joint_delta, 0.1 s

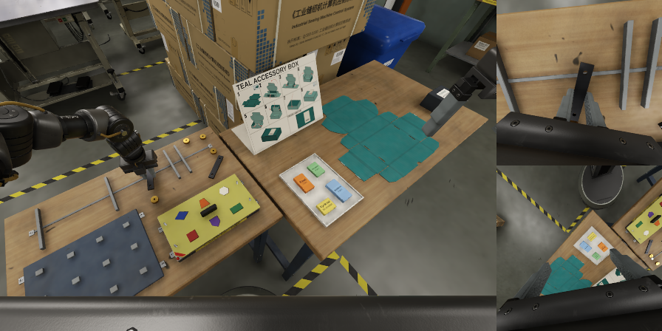R joints -14 141 27 127 -58 40 158, 384 -362 484, 0 0 -100, 0 100 0, 110. L joints 79 34 -121 67 -51 1 -36, 582 381 36, 6 3 -100, 28 -96 -1, 22. Torso joints 862. Base. Head 0 54. Camera 124 0 740, 58 0 -81, 0 -100 0

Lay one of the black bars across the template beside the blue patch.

R500500500500500500499500 L515536513654471427625490 B500500500
